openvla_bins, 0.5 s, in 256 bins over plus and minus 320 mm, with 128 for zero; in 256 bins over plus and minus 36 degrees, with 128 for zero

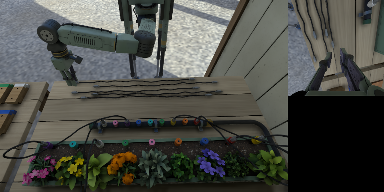R -354 -77 733, -1 67 74, -12 73 -67, 24. Base. Camera 716, -2 -55 -83

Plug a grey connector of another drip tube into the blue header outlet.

133 137 138 153 119 106 51 128 128 128
